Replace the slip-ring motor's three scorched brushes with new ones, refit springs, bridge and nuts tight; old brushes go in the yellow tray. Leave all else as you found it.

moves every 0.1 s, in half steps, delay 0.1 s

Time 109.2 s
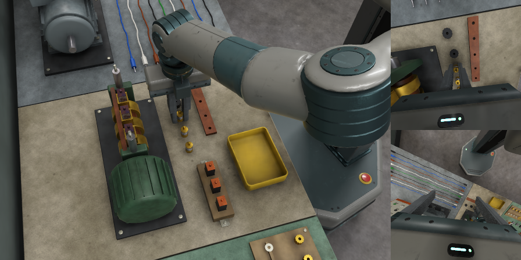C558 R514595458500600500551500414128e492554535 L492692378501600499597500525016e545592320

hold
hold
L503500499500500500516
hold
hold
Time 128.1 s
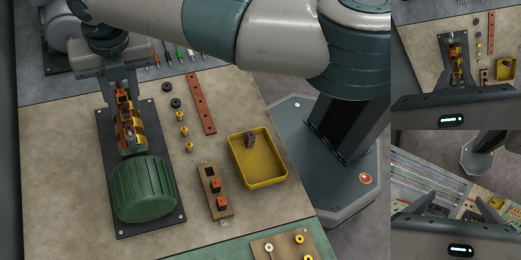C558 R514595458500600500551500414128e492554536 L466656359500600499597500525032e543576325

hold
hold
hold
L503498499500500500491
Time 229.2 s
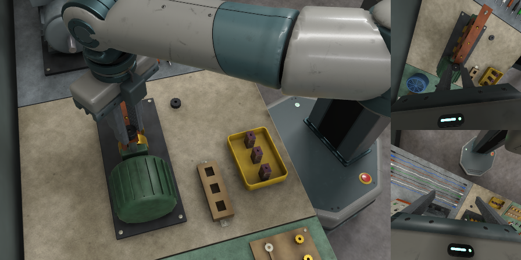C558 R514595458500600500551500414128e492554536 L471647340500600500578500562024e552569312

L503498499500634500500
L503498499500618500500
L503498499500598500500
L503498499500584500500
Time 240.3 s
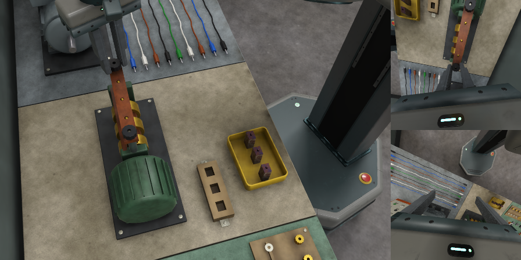C558 R514595458500600500551500414128e492554535 L461647379500600501418500442025e537561344

L504502498499546502500
L504502498499592502500
L504502498500624500500
L504502498500634500500
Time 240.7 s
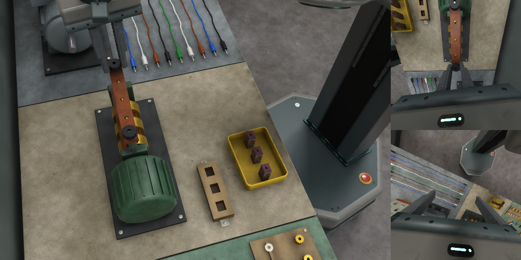C558 R514595459500600500551500414128e492554535 L461647379500600501402500481025e537563343

L504500498499638502500
L504500498500638500500
L503500499500638500500
L503500499500638500500
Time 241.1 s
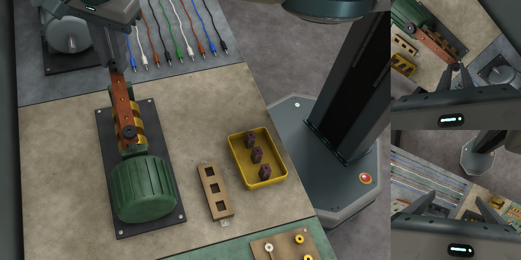C558 R514595459500600500551500414128e492554535 L461647379501600500414501550025e537566342

L503500499500638500500e500516500
L503500499502638501500
L503500499500638500500
L503500499500638500500
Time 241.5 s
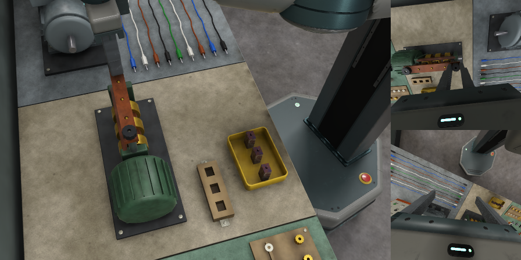C558 R514595458500600500551500414128e492554535 L461647379501600500479500598025e537568341

L503500499500638500500
L503500499500638500500
L503500499500636500500
L503500499500636500500
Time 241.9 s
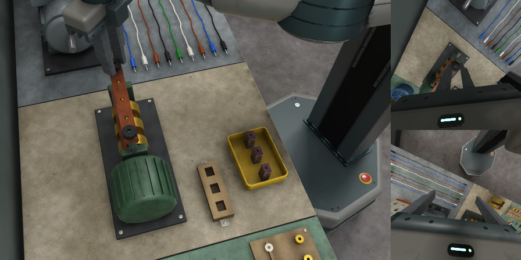C558 R514595458500600500551500414128e492554535 L461647379500600500558500581025e537571340

L503500499500636500500
L503500499500638500500
L503500499500638500500
L503500499500638500500
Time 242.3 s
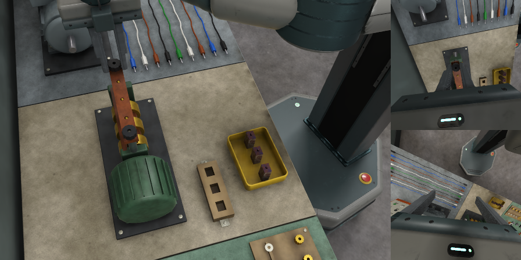C558 R514595459500600500551500414128e492554535 L461647379500600500600500501025e537573339

L504500500500636500500
L504500500500636500500
L504500500500638500500
L504500500500638500500
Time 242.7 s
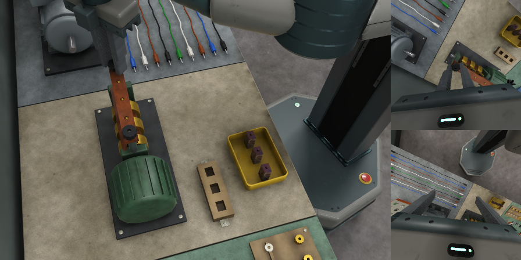C558 R514595458500600500551500414128e492554535 L461647379500600500569500427025e537575339

L504500500500638500500
L504500500500630500500
L504500500500590500500
L504500500500546500500
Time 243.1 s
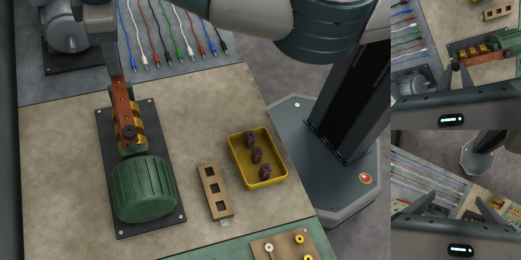C558 R514595459500600500551500414128e492554535 L461647379500600500506500400025e537577339

hold
hold
hold
L505500499500500500510
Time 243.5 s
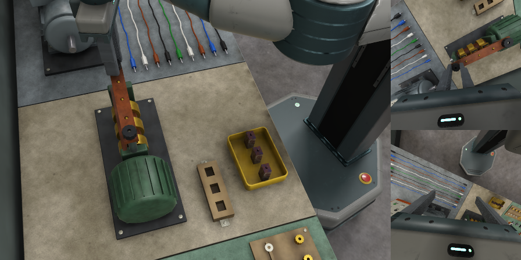C558 R514595459500600500551500414128e492554535 L461647379500600500493500400025e537577339

hold
hold
L503496499
L503496499500492500500
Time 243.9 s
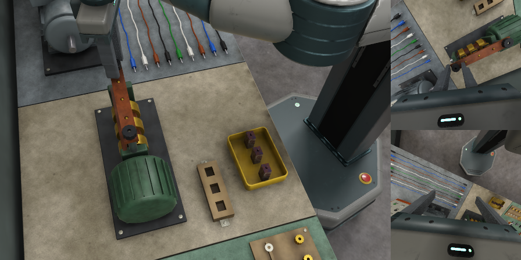C558 R514595458500600500551500414128e492554535 L461647379500600500493500400035e537577338

L503496499500454500500e495492511
L503498499500410500500
L503498499500378500500
L504498500500366500500
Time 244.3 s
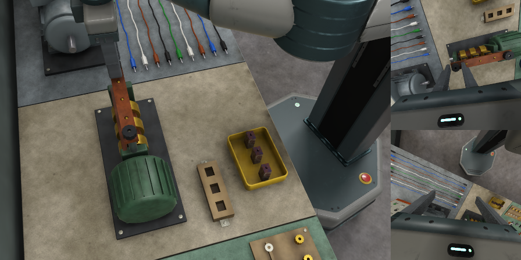C558 R514595459500600500551500414128e492554535 L461647379500600500526500404035e537576339

L504496500500364500500
L504496500500364500500
L503498499499364502500
L503498499499364502500
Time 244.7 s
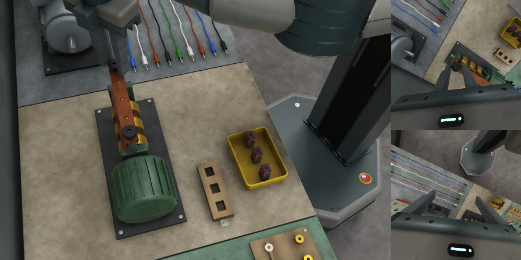C558 R514595458500600500551500414128e492554535 L461647379500600500593500463035e537574339

L503498499500364500500
L504498500502362501500
L504498498502362501500
L504496498500362500500
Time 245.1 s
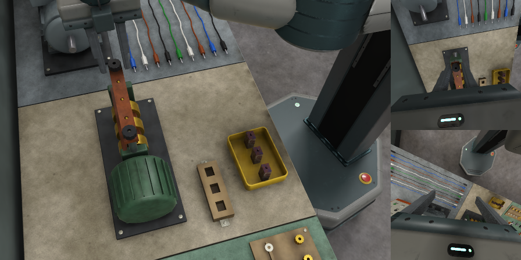C558 R514595459500600500551500414128e492554535 L461647379500600500594500534035e537573340

L504496498500364500500e497488512
L504496500500364500500
L503496499499364502500
L503498499500364500500
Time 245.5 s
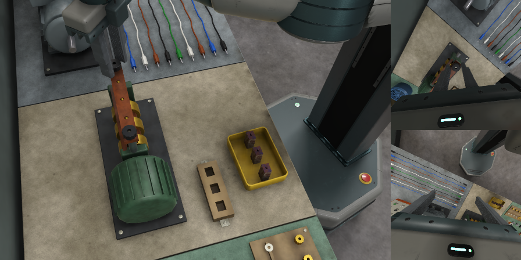C558 R514595459500600500551500414128e492554535 L461647379500600500528500596035e537570341

L504498500500364500500
L504498498500362500500
L503496499499362502500
L503496499499364502500
